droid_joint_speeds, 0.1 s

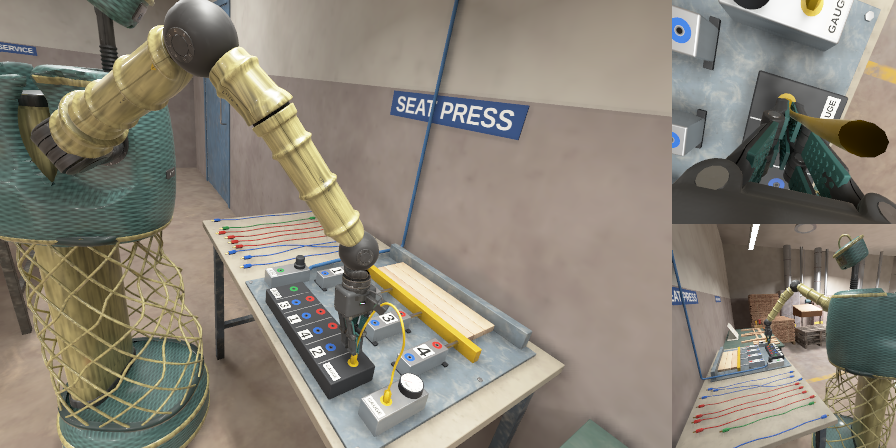R joints 126 25 3 91 -40 -35 73, 799 -457 105, 6 -11 -99, -86 -51 0, 3. Torso joints 717. Base. Camera 688 -1067 649, 6 92 -38, 99 -1 12

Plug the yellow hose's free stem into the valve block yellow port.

[-0.03, 0.00, -0.01, -0.01, 0.00, 0.03, 0.00, 1.00, -0.001, 0.000, 0.000, 0.00]
